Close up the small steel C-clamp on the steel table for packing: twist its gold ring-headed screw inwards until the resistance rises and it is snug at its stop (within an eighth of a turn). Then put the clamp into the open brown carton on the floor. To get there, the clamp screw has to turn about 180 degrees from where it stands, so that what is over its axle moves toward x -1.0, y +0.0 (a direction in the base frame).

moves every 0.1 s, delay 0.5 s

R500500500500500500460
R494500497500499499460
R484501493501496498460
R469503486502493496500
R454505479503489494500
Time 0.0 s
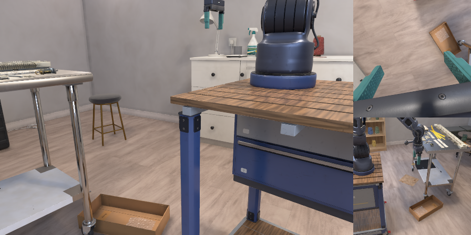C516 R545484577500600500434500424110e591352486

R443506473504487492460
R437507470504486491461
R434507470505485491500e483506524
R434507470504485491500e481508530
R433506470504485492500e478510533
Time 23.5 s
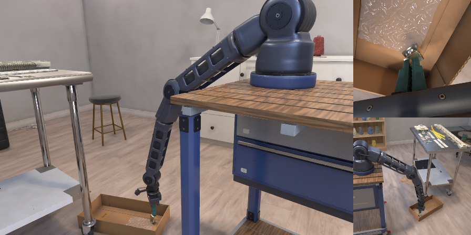C516 R462732556500600500471500596003e500555537

R500472500
R500454500
R500441500
R500432500
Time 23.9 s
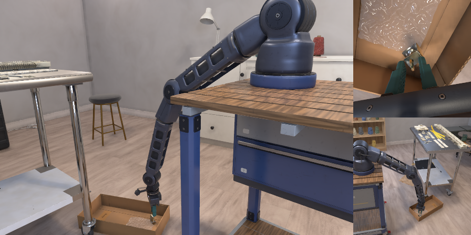C516 R462732555500600500471500596024e500555537

R501430500
R501437500
R501449500
R501468500
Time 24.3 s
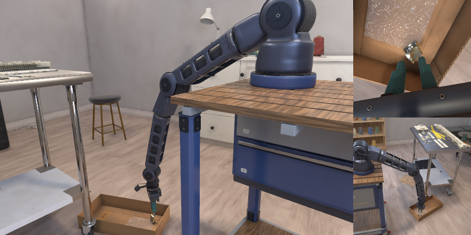C516 R462723556500600500471500596024e496547539

hold
R500494499
hold
hold
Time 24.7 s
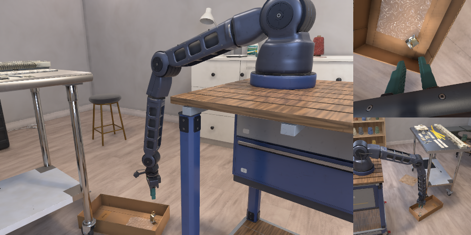C516 R462703556499600500471499596024e487524543

hold
hold
hold
hold
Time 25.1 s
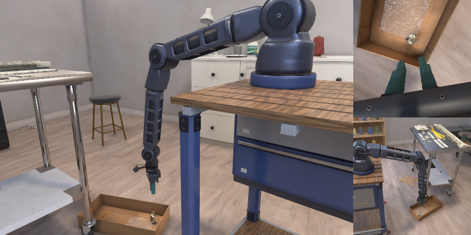C516 R463697556500600500471500596024e485515544

hold
hold
hold
hold
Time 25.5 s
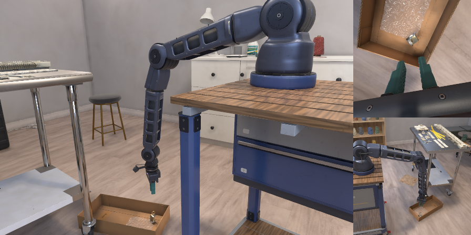C516 R462697555500600500471500596024e485515544

hold
hold
hold
hold
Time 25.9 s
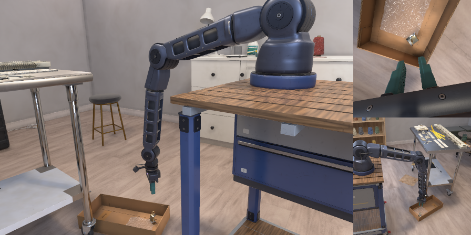C516 R462697555500600500471500596024e485515544

done
